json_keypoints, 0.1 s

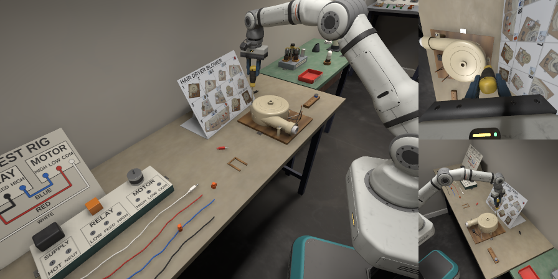R 581 -437 235, 0 0 -100, 97 -24 0, 32. Base. Camera 395 580 701, 31 -70 -64, -94 -33 -8
{"arm": {"points": [581.7, -437.0, 355.5, 556.0, -430.7, 235.6, 606.9, -443.1, 235.4]}, "base": [0.0, 0.0, 0.000]}

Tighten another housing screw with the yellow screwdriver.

{"arm": {"points": [581.2, -436.2, 360.2, 560.9, -435.5, 240.1, 602.3, -438.2, 240.3]}, "base": [0.1, 0.0, 0.000]}
